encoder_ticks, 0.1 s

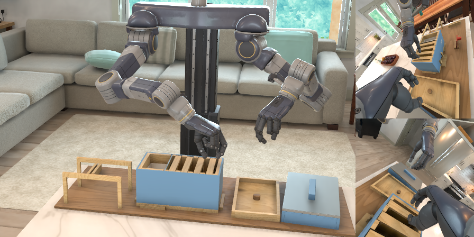R joints 5 69 -68 58 93 -62 -50, 535 125 176, 2 16 -99, -1 99 16, 27, tips 15 26 124, 24 68 125, 6 68 126, -10 40 64, -21 39 57. L joints 76 59 -65 102 80 -85 -29, 449 297 214, 0 0 -100, -71 70 0, 32, tips 15 -23 124, 24 -70 125, 7 -71 125, -10 -40 66, -22 -39 60. Torso joints 734. Base. Camera 2057 288 792, -94 -17 -31, -18 98 1
2103,2833,1270,2708,3109,1342,1478,27,15,26,124,24,68,125,6,68,126,-10,40,64,-21,39,57,2912,2715,1305,3214,2956,1078,1724,32,15,-23,124,24,-70,125,7,-71,125,-10,-40,66,-22,-39,60,734,0,0,2048

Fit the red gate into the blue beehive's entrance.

2108,2857,1258,2716,3128,1338,1493,27,15,26,124,24,68,125,6,68,126,-10,40,66,-21,38,59,2911,2717,1307,3214,2958,1077,1725,32,15,-23,124,24,-71,125,7,-71,125,-10,-40,66,-21,-39,60,733,0,0,2048
